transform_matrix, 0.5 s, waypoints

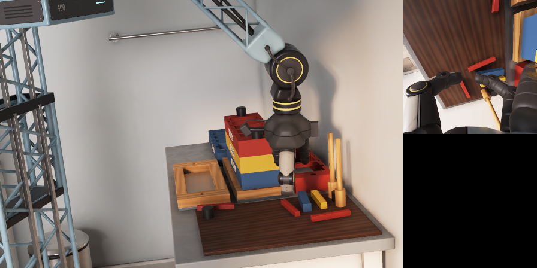R 746 -143 82, -6 10 -99, -14 98 11, 24, tips 0 -27 158, 30 120 161, 0 20 160, -30 125 157. Base. Camera 1041 -1423 537, -35 91 -24, 94 33 -9
matrix: -0.989 -0.136 -0.058 0.746 -0.141 0.985 0.102 -0.143 0.044 0.109 -0.993 0.082; gripper: 0.024; thumb: 0.000 -0.027 0.158; index: 0.030 0.120 0.161; middle: 0.000 0.020 0.160; ring: -0.030 0.125 0.157
base: 0.000 0.000 0.000

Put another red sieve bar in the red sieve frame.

matrix: -0.789 -0.609 -0.082 0.834 -0.615 0.783 0.098 -0.135 0.004 0.128 -0.992 0.060; gripper: 0.020; thumb: 0.000 -0.024 0.158; index: 0.030 0.125 0.157; middle: 0.000 0.019 0.160; ring: -0.030 0.125 0.156
